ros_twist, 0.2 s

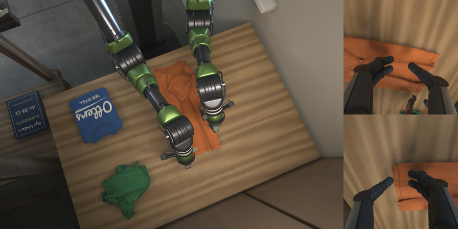R 746 -148 64, 0 0 -100, -99 13 0, 30, tips 0 -24 145, 12 23 147, -12 23 147. L 668 5 84, 1 0 -100, 100 -2 1, 30, tips 0 24 145, 12 -23 146, -12 -23 146. Base. Camera 744 -194 973, -18 8 -98, 43 90 0

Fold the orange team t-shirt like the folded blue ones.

right_twist: {linear: {x: 0.000, y: 0.000, z: 0.000}, angular: {x: 0.00, y: 0.00, z: 0.00}}
right_gripper: {position: 0.030}
right_thumb: {thumb_x: 0.000, thumb_y: 0.000, thumb_z: 0.000}
right_index: {index_x: 0.000, index_y: 0.000, index_z: 0.000}
right_middle: {middle_x: 0.000, middle_y: 0.000, middle_z: 0.000}
left_twist: {linear: {x: 0.118, y: -0.014, z: -0.023}, angular: {x: 0.00, y: 0.01, z: -0.12}}
left_gripper: {position: 0.031}
left_thumb: {thumb_x: 0.000, thumb_y: 0.000, thumb_z: 0.000}
left_index: {index_x: 0.000, index_y: 0.000, index_z: 0.000}
left_middle: {middle_x: 0.000, middle_y: 0.000, middle_z: 0.000}
cmd_vel: {linear: {x: 0.000, y: 0.000}, angular: {z: 0.00}}
